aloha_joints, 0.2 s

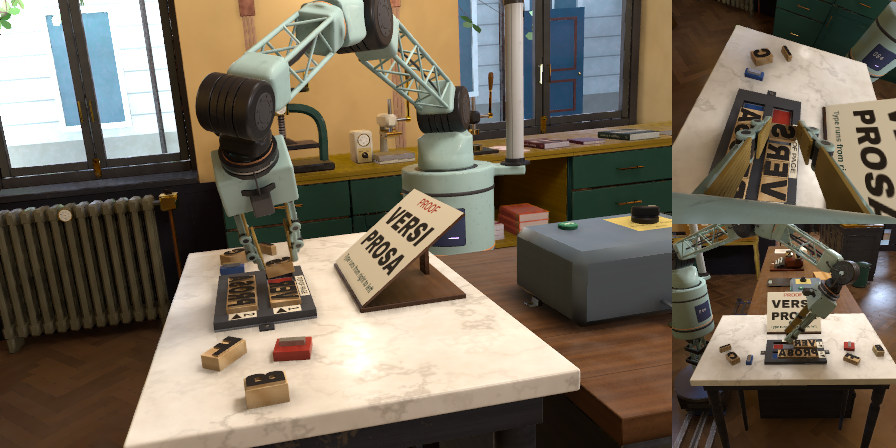R joints 10 67 47 -15 100 -37, 882 -235 82, -58 -16 -80, -43 89 14, 50. Torso joints 196. Base. Camera 1795 174 356, -93 -29 -23, -28 96 -8
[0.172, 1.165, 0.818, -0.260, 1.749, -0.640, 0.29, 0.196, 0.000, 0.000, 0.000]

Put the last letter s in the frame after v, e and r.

[0.172, 1.166, 0.825, -0.259, 1.740, -0.636, 0.25, 0.196, 0.000, 0.000, 0.000]
